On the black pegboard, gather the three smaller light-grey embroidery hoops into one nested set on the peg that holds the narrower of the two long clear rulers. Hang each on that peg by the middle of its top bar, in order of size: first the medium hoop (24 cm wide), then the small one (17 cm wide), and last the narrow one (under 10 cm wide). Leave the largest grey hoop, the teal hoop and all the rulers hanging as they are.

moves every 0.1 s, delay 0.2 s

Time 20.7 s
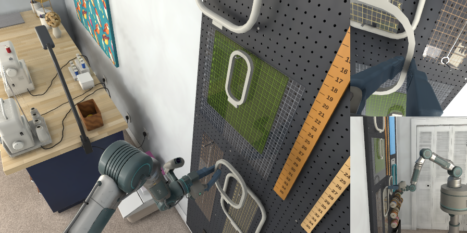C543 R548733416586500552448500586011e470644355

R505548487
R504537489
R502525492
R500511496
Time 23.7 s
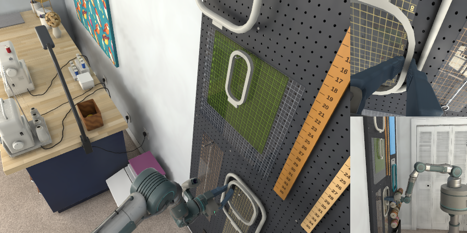C543 R565766417586500551449500586011e484677358

R498498499500500499511
hold
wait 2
R494498497
R486498492500500501500
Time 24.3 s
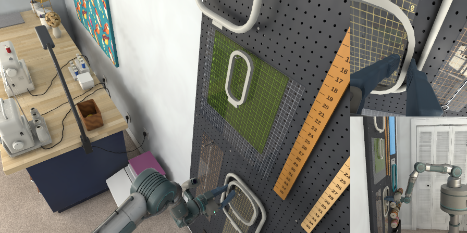C543 R565766417586499551449500586023e484678358

R475499486499500503500
R465499480497500505500
R462492480496500506500
R465478485496500507500
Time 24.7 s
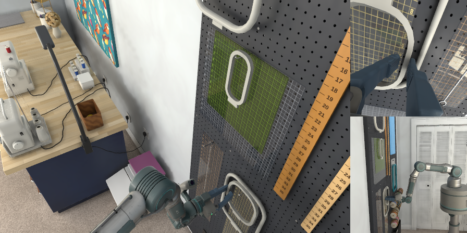C543 R560766414586501551449500586023e483675359

R474462494497501506500
R484450502498501504500
R491444508498500503500
R493441510498500503500
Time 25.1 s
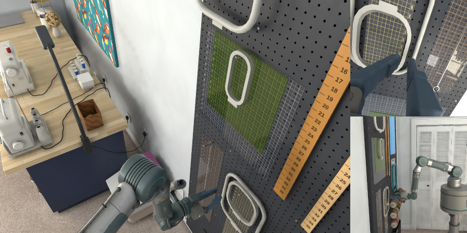C543 R547759409586512550449500586023e476659359

R493441510498500503500
R493441510
R493442510499500502500
R493441510
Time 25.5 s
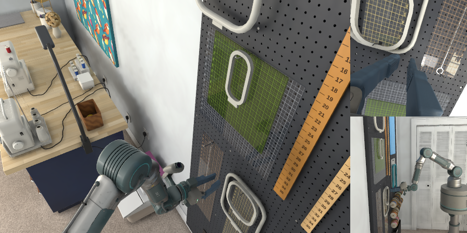C543 R544737412585517550450500586023e467637352

R494441510
R494441511
R494441511500500499500
R494441511501500498500
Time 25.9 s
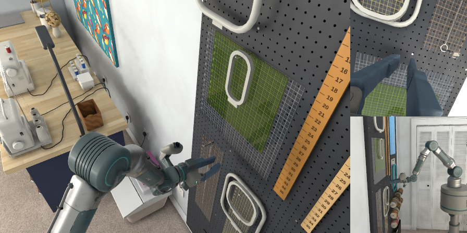C543 R542714417585519549450500586023e457621343

R494441510502500497500
R494441511502500497500
R494440511502500497500
R494441511502500497500
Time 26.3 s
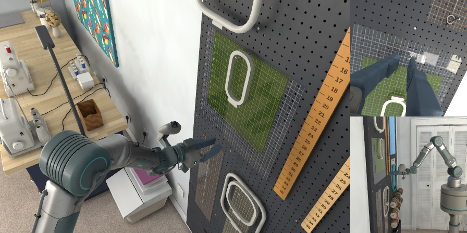C543 R540691422585517550450500586023e449611334

R495441510502499496500
R495441511502499496500
R494440511503500496500
R494440511503500495500
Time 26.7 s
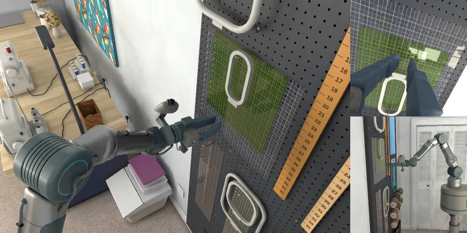C543 R539668427586512550450500586023e442605327

R494442511503500495500
R495444510503500495500
R495452509502500496500
R496464506502500496500
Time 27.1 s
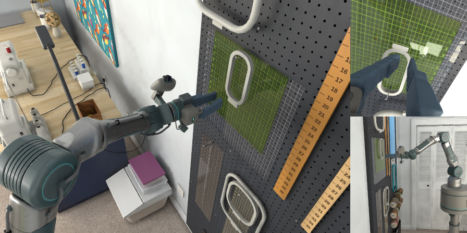C543 R538645431586505550450500586023e438602323

R496478503
R497490500
R498496499
hold
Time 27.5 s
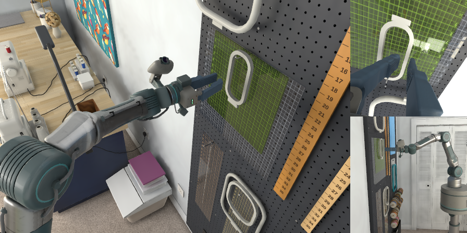C543 R536630435587500550450500587023e437601322

hold
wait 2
R497499498
hold
hold
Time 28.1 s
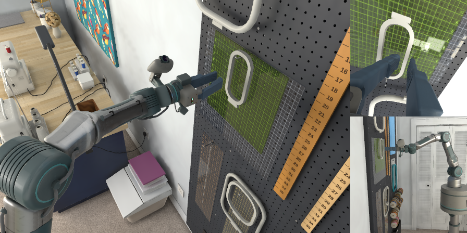C543 R536630435586500550450500586023e437601322

hold
R505498504
R512498509
R517499512
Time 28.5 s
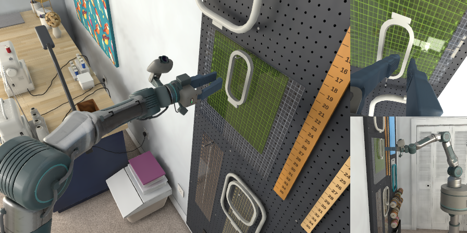C543 R536630435586500550450500586023e436601321

R516499511
R514498508
R511497506
R509497504
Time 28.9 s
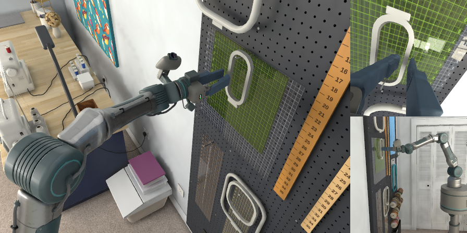C543 R544630440587500550450500587023e440604326

R508498503
R507499502
R506498502
hold
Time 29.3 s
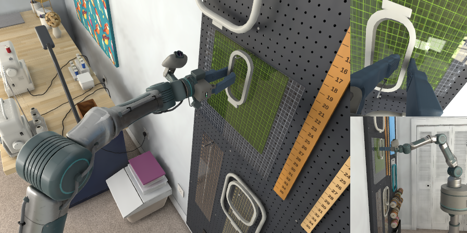C543 R548630442586500550450500586023e443606329

R500498499
hold
R498498498500500500478
hold
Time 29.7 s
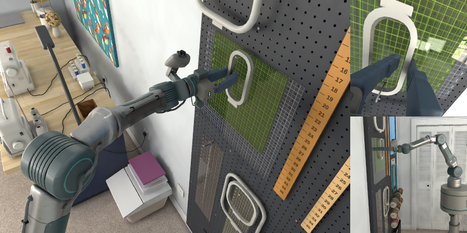C543 R550630442586500550450500586023e444607330

hold
hold
hold
hold
hold
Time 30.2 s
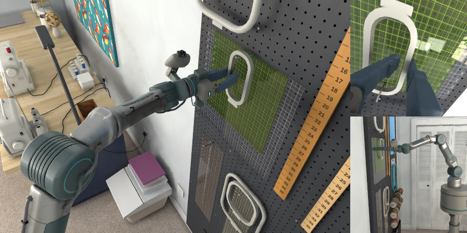C543 R550630442586500550450500586017e444607330

hold
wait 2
R493493496
R488489493
R480487488
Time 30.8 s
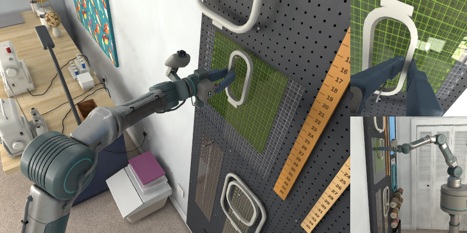C543 R550630442586500550450500586011e444607330

R475490485
R471498481
R472510478
R483529479
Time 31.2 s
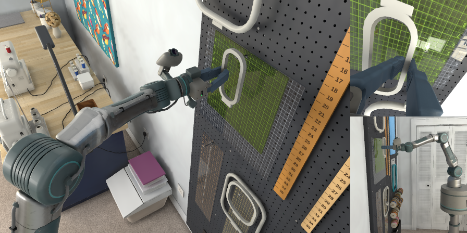C543 R542626438586500550450500586011e440603325

R497546483
R508558486
R510560487
R509558485
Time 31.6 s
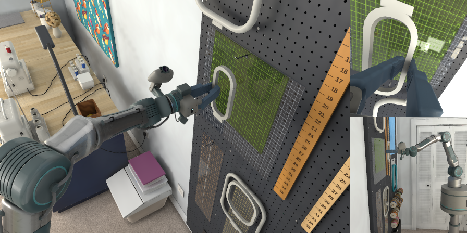C543 R537639430586500551449500586011e437601321

R508556484
R508556485
R509557485
R509558485
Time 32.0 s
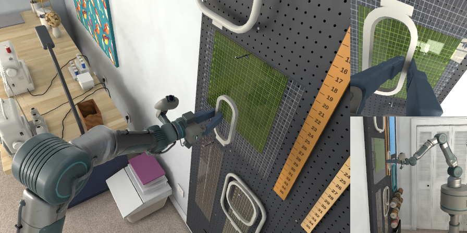C543 R541663425586500551449500586011e443605327

R508557485
R507556485
R507557485
R507557485
